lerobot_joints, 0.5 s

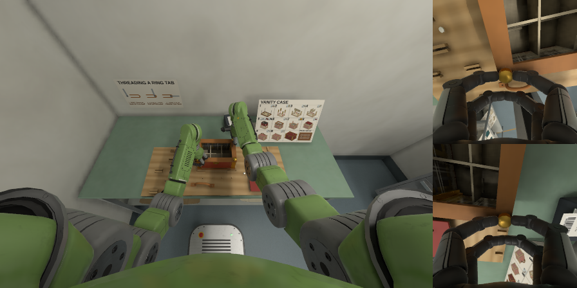R joints -10 38 7 49 138 115 142, 633 -122 132, 1 -7 -100, 99 16 0, 16, tips 18 -16 130, 18 16 130, -18 5 129, -18 -6 129. L joints -12 0 31 76 124 143 -147, 475 115 131, -7 2 -100, -22 -98 0, 17, tips 20 17 130, 18 -16 131, -18 -5 129, -18 5 129. Torso joints 839. Base. Head 0 56. Camera 106 1 873, 56 0 -83, 0 -100 0
{"right_j1.pos": -9.6, "right_j2.pos": 38.0, "right_j3.pos": 7.1, "right_j4.pos": 48.9, "right_j5.pos": 137.8, "right_j6.pos": 115.1, "right_j7.pos": 141.9, "right_grip.pos": 13, "right_thumb_x.pos": 18.2, "right_thumb_y.pos": -16.0, "right_thumb_z.pos": 130.4, "right_index_x.pos": 18.4, "right_index_y.pos": 16.4, "right_index_z.pos": 130.0, "right_middle_x.pos": -18.4, "right_middle_y.pos": 4.6, "right_middle_z.pos": 128.9, "right_ring_x.pos": -18.4, "right_ring_y.pos": -5.5, "right_ring_z.pos": 129.2, "left_j1.pos": -12.1, "left_j2.pos": -0.4, "left_j3.pos": 31.4, "left_j4.pos": 75.6, "left_j5.pos": 123.5, "left_j6.pos": 143.2, "left_j7.pos": -146.9, "left_grip.pos": 13, "left_thumb_x.pos": 20.1, "left_thumb_y.pos": 17.0, "left_thumb_z.pos": 130.5, "left_index_x.pos": 18.4, "left_index_y.pos": -15.8, "left_index_z.pos": 130.6, "left_middle_x.pos": -18.4, "left_middle_y.pos": -5.4, "left_middle_z.pos": 129.1, "left_ring_x.pos": -18.4, "left_ring_y.pos": 4.7, "left_ring_z.pos": 129.4, "t1.pos": 838.6, "forward.pos": 0.0, "left.pos": 0.0, "turn_left.pos": 0.0, "pan.pos": 0.0, "tilt.pos": 56.0}

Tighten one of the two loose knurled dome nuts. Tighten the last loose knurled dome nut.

{"right_j1.pos": -9.3, "right_j2.pos": 38.1, "right_j3.pos": 6.7, "right_j4.pos": 49.4, "right_j5.pos": 137.2, "right_j6.pos": 116.5, "right_j7.pos": 151.4, "right_grip.pos": 1, "right_thumb_x.pos": 18.4, "right_thumb_y.pos": 0.4, "right_thumb_z.pos": 119.5, "right_index_x.pos": 18.4, "right_index_y.pos": -8.2, "right_index_z.pos": 113.5, "right_middle_x.pos": -18.4, "right_middle_y.pos": -17.2, "right_middle_z.pos": 112.4, "right_ring_x.pos": -18.4, "right_ring_y.pos": 16.6, "right_ring_z.pos": 112.5, "left_j1.pos": -12.1, "left_j2.pos": -1.4, "left_j3.pos": 33.2, "left_j4.pos": 74.2, "left_j5.pos": 123.5, "left_j6.pos": 142.2, "left_j7.pos": -156.9, "left_grip.pos": 1, "left_thumb_x.pos": 18.5, "left_thumb_y.pos": -0.1, "left_thumb_z.pos": 120.0, "left_index_x.pos": 18.4, "left_index_y.pos": 10.3, "left_index_z.pos": 113.2, "left_middle_x.pos": -18.4, "left_middle_y.pos": 17.3, "left_middle_z.pos": 112.0, "left_ring_x.pos": -18.4, "left_ring_y.pos": -17.6, "left_ring_z.pos": 112.0, "t1.pos": 838.6, "forward.pos": -0.1, "left.pos": -0.1, "turn_left.pos": 0.0, "pan.pos": 0.2, "tilt.pos": 56.0}
